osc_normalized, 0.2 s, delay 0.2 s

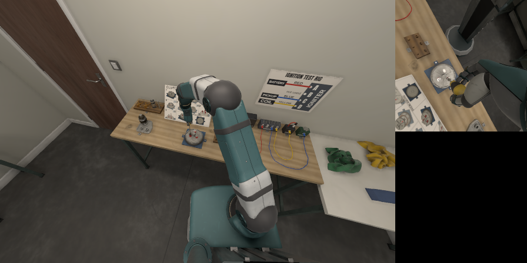R 599 240 279, 59 6 -80, -80 -9 -60, 35, tips 15 21 123, 24 70 125, 6 72 125. Base. Head 1 54. Camera 13 174 925, 59 1 -81, 2 -100 0

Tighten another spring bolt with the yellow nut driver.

[0.007, 0.007, 0.000, 0.000, 0.000, -0.601, 0.61, 0.000, 0.000, 0.000, 0.000, 0.000, 0.000, 0.001, -0.011, -0.003, 0.000, 0.000, 0.000, 0.000, 0.000]
